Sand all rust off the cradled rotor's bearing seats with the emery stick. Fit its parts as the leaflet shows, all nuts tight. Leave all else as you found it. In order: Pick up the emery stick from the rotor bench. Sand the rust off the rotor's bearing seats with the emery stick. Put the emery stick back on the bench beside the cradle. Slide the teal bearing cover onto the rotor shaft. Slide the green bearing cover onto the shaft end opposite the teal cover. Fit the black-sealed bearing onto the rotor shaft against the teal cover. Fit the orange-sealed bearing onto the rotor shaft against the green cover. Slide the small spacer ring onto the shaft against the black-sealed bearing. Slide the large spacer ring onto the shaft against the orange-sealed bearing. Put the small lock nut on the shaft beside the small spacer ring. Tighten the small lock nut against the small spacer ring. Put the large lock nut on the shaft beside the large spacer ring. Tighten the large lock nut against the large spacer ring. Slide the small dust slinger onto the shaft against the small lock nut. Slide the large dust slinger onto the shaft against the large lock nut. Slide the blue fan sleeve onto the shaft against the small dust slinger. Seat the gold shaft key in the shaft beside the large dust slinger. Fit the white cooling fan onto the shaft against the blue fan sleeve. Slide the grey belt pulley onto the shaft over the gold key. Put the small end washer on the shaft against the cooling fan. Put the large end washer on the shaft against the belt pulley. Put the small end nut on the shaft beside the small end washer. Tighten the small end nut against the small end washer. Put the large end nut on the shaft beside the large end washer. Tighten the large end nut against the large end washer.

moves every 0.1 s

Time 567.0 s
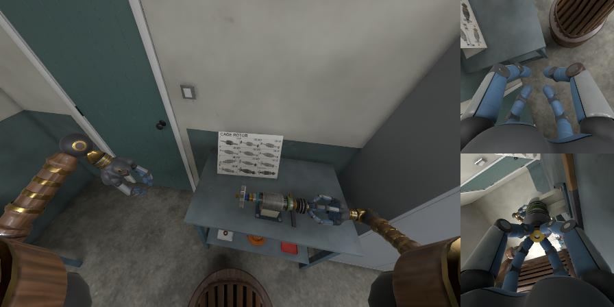C546 R606700342401499517484535408025t500478677i522499676m499522677r477498677e653635252 L401656345543591500526488404042t500531679i531500679m500469679r469500679e343626250 E500546

R502500499470499505500t500504498i494500497m500494497r506500497
Rt500499500i501500500m501500500r500499500e499500502
R501500498500500499500t500499500i501500500m500501500r499500500
R501500498506501498500t500498500i502500500m500501500r499500500
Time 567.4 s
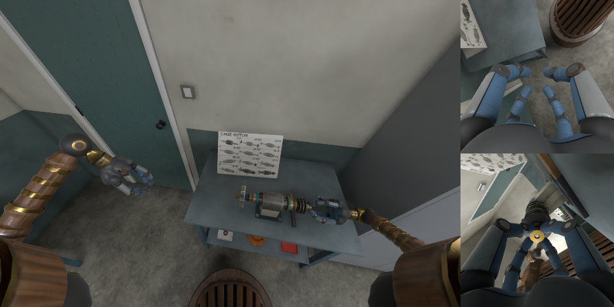C546 R606700342401500516484500401029t500476677i523499677m499524678r475498678e654632253 L401656345543591500526488404042t500531679i531500679m500469679r469500679e343626250 E500546

R501500499523500496500t500498499m500501499r499500499
R500500499541500493500m500501499
R499500499550500491500t500499500i501500500
R499499499551500491500e486517493
